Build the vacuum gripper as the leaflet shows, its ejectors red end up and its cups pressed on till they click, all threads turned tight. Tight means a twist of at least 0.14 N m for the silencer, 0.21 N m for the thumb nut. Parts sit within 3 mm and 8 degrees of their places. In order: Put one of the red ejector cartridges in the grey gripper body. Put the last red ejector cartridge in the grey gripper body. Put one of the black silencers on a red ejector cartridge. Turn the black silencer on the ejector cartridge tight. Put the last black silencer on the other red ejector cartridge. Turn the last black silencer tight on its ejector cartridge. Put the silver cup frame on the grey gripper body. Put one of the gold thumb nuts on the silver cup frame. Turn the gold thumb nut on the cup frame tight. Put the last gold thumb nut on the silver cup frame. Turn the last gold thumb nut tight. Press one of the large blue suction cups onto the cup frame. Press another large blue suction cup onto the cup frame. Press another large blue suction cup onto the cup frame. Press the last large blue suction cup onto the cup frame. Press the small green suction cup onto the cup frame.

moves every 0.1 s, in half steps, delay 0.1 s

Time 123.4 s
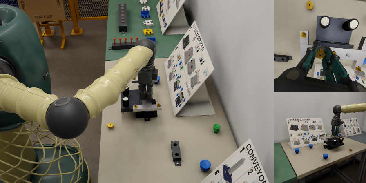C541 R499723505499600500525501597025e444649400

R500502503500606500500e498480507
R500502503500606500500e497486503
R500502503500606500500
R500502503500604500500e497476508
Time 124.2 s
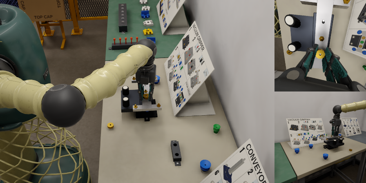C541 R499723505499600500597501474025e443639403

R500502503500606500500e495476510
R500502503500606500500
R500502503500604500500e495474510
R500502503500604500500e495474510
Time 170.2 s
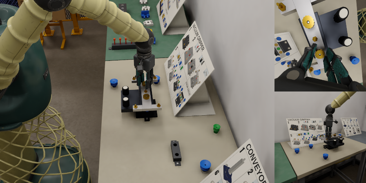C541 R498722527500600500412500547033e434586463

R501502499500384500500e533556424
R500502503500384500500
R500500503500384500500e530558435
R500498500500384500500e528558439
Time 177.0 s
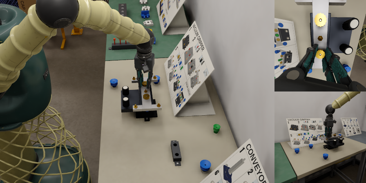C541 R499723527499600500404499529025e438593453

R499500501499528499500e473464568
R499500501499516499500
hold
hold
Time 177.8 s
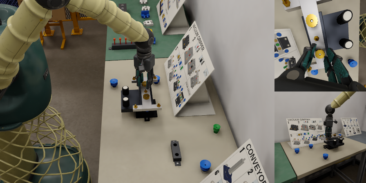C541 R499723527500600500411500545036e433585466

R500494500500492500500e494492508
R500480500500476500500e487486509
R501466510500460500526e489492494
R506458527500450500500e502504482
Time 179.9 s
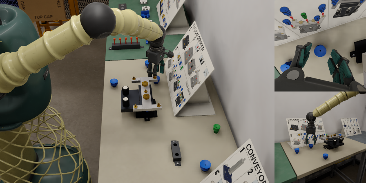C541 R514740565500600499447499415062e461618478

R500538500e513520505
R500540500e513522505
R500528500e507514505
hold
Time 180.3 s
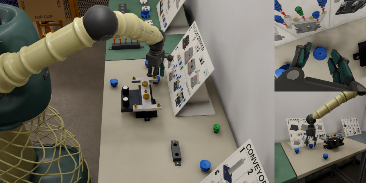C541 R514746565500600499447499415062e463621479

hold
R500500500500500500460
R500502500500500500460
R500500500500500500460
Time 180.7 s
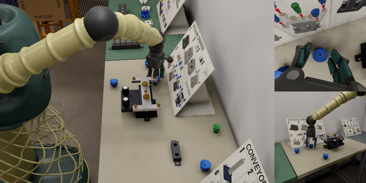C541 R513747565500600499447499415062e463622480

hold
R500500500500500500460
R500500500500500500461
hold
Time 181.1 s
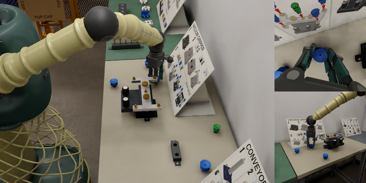C541 R513747565500600499447499415038e463622480

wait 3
R500492500
R500478500
R499456496
R498434489e483468475
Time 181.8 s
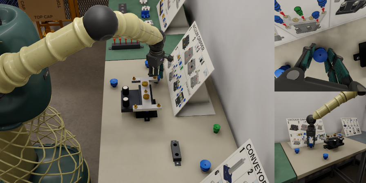C541 R514744565500600499447499415038e463621479

R498408474e474456456
R498394459e463448445
R494390443e456446434
R492398435e456450429
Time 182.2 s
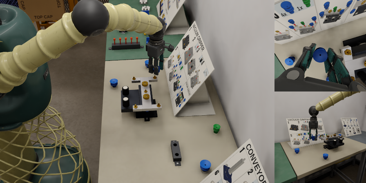C541 R513725558500600500447500415038e457611471

R490428427e462464429
R492466426e472480436
R495500445e486496456
R499516469e498504477
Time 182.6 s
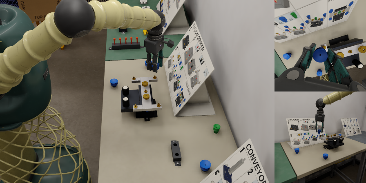C541 R511712543500600500447500415038e448603456

R499518490
R499510499
R500504500
hold
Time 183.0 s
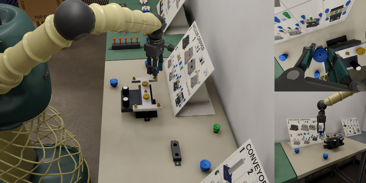C541 R511715540500600500447499415038e448604453

hold
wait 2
R499502501
R499506501
R499508501
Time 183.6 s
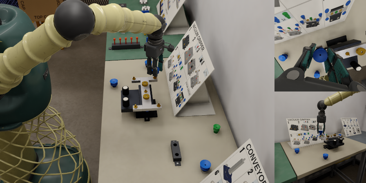C541 R511715540500600500447499415038e448604453

R499510501
R499510501
R500510500
R500510500
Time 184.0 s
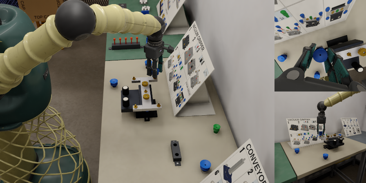C541 R511717541500600500447500415038e449604454

R500510500
R500510500
R500512500
R500516500
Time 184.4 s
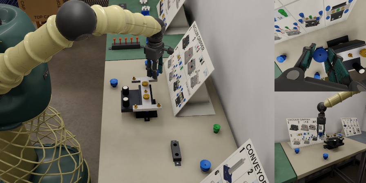C541 R511719541500600500447500415038e449605454

R500520500
R500524500
R501500501
R500500500
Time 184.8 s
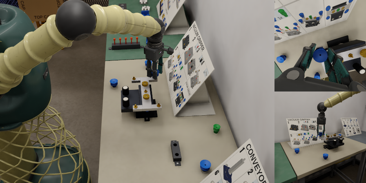C541 R511719541500600500447500415038e449605455

hold
hold
hold
hold
R500500500500500500516
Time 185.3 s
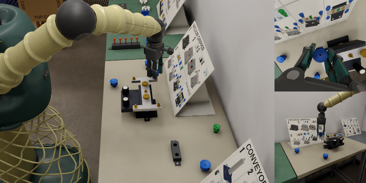C541 R511719541500600500447500415038e449605455

hold
hold
hold
R499496501
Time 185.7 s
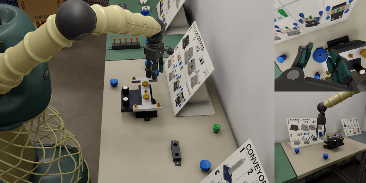C541 R511719541500600500447500415054e449605455

R499480501
R500460503500500500508
R498450524500492500500e494488508
R493454552500484500500e505496526
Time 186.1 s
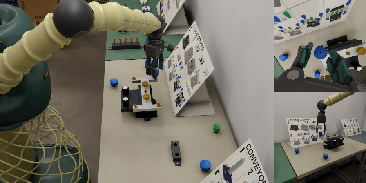C541 R511713541500600500447500415058e448603454

R491482585499476501500e519508553
R490508607499470501500e529522576
R489532616500466500500e536532584
R488546611501466499500e537540582
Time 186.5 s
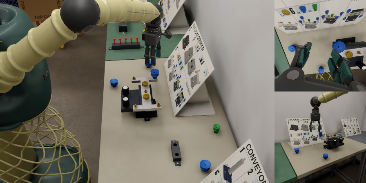C541 R509711560499600499465499406062e451604465

R488554606501466499500e537546582
R487560604500466500500e535552585
R488564603500470500500e530554583
R490566599501474499500e526556582
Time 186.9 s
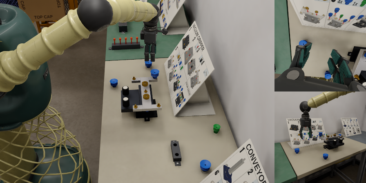C541 R507723583499600499489499401062e459614483

R491562582501478499500e521552570
R492558562501484499500e516544556
R494548538e511532536
R498536518501498499500
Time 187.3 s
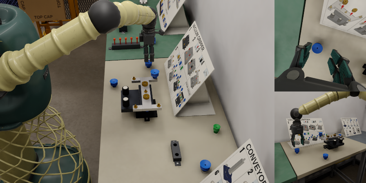C541 R505736599499600499503499400062e464625499

R500522506
R499510501
R500504500
hold
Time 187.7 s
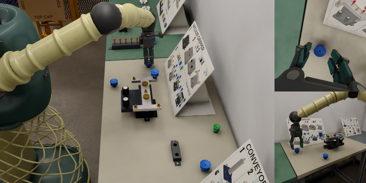C541 R505740601500600499504499400062e465628502

hold
hold
R499518501
R499536501
R499540501
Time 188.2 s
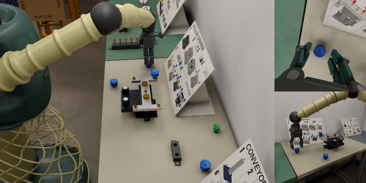C541 R505741601500600499504499400062e465629502

R503528500e507518502
R500512500
hold
hold
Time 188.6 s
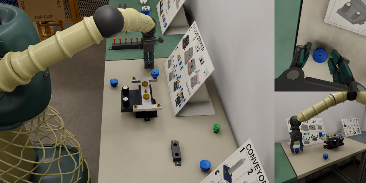C541 R505748601500600499504499400062e466632503

R500500500500500500460
R500500500500500500460
R500500500500500500460
R500500500500500500460
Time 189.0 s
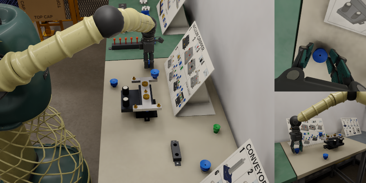C541 R505748601500600499504499400041e466632503

R500502500500500500490
R500500500500500500490
R500500500500500500490
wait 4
R500490500
R499478499
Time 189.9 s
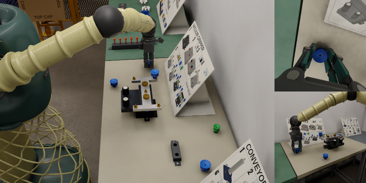C541 R505747601500600499504499400038e466632503

R495458486
R489442467e488458460
R481428438e482444430
R474424413e476436408
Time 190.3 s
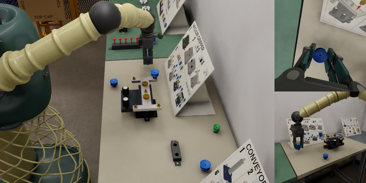C541 R503738596500600500504500400038e464626499

R469424398e469434395
R468426394e466440392
R468430391e462446391
R468434388e457450391
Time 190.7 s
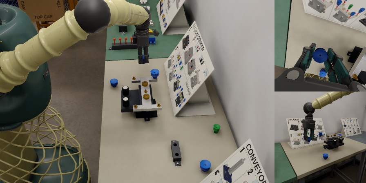C541 R497721575501600500504500400038e458612477

R467442387e452458389
R465452385e451466390
R468478394e456480402
R474502410e468494421
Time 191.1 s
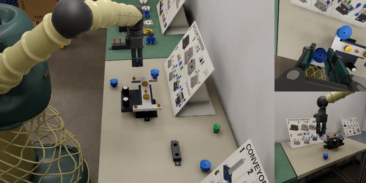C541 R489710551500600500504500400038e447602453

R481522441e485504451
R491528470
R496522490
R499512499
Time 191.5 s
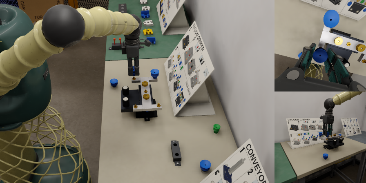C541 R486714540500600500504500400038e443602442

hold
hold
hold
R500502500
R500504500
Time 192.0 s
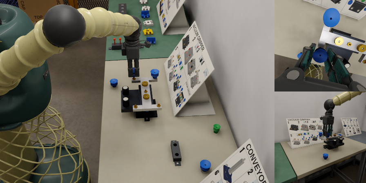C541 R486715539499600500504500400038e443603442

R499508501
R499510501
R500510500
R500510500
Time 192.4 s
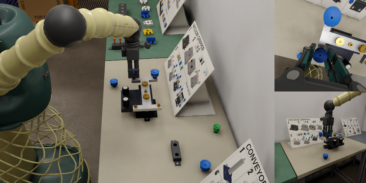C541 R486717539499600500504500400038e444603442

R500510500
R500510500
R500510500
R499512499
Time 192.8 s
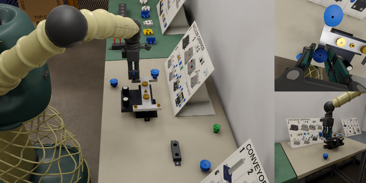C541 R486719540499600500504500400038e445604443

R499514499e507508499
R499520499e508512500
R500524500
R500500500500500500500
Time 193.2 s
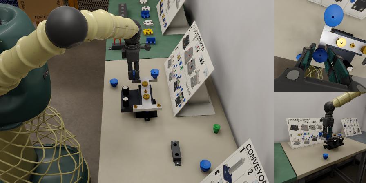C541 R486719540500600500504500400038e445604443

hold
hold
hold
hold
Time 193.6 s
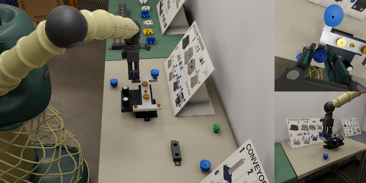C541 R486719540500600500504500400038e445604443

hold
R499500499500500500516
hold
hold
hold
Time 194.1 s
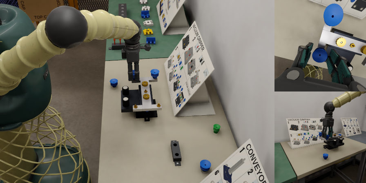C541 R486719539500600500504500400054e445604443

R499494501
R500476500
R493458504500500500508
R468450518e481474503
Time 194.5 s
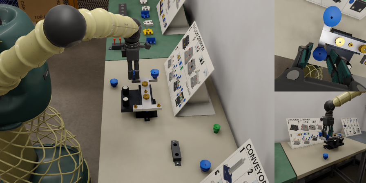C541 R486716539500600500504500400054e444603442

R440462536e482470516
R419500550e491472541
R407542558e504482561
R415572561e521496579
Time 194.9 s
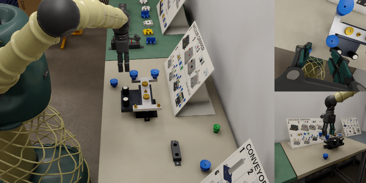C541 R474711546500600500504500400062e440597446

R434590558e533510589
R457596545e537522582
R476590530e535528565
R488568514e525526542
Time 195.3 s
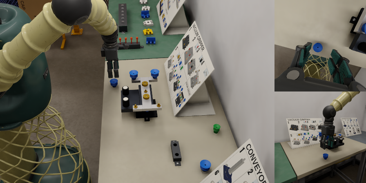C541 R460731559500600499504499400062e446597464

R496544504e516518523
R499524499
R500510500
R500504500
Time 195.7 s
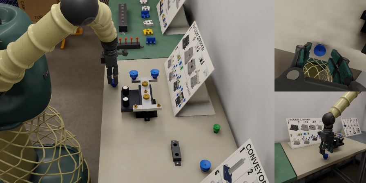C541 R459739560500600500504500400062e450602471

hold
hold
R501502501
R501518501
R501536501
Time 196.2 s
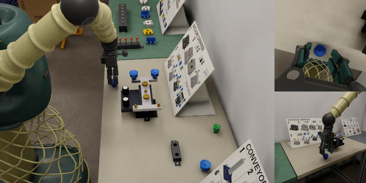C541 R459740560500600500504500400062e450602471

R500538503e515518519
R500528503
R500514500
hold
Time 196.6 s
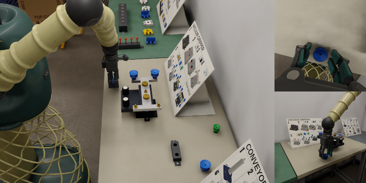C541 R459747560500600500504500400062e453605475

hold
R500498500500500500460
R500500500500500500460
R500500500500500500460
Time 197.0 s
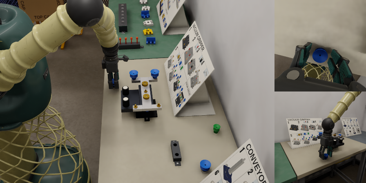C541 R459747560500600500504500400060e453605475

R499500501500500500460
R499500501500500500490
R500500500500500500490
R500500500500500500490
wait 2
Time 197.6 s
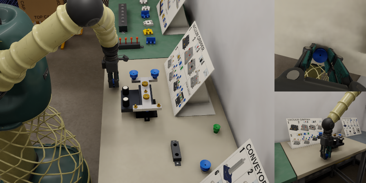C541 R459747560500600500504500400038e453605475

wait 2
R500490500
R501478499
R506458489e486484467
R511440474e480480443
R521424449e470476414
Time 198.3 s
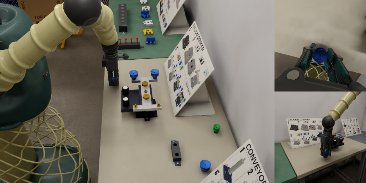C541 R460743559500600500504500400038e451603472

R529416425e458476392
R532418411e453482380
R535424402e448488382
R537434395e447496383
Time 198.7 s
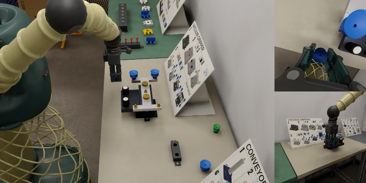C541 R465726545500600501504501400038e442598450

R539442391e445504387
R542452389e448510393
R546460387e450518402
R552474385e456524410
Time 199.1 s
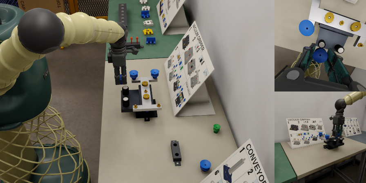C541 R473713522500600501504501400038e430598424

R556488386497500500500e462530421
R552504400e473530438
R546516420e486530456
R531526448e498522474
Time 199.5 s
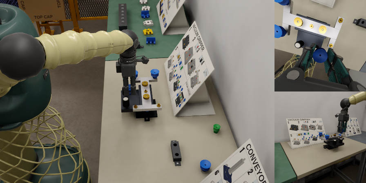C541 R483710498499600501504501400038e422605407

R517528474e505514490
R507522490e507508499
R501510499
hold
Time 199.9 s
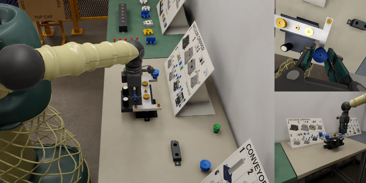C541 R487715491499600500504500400038e422609403

hold
R501500501
hold
hold
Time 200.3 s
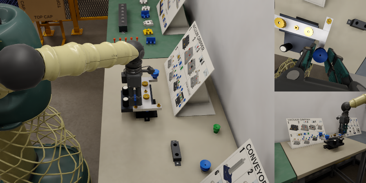C541 R488715491499600500504500400038e422609403

hold
hold
R499504501
R499508501
R500508500
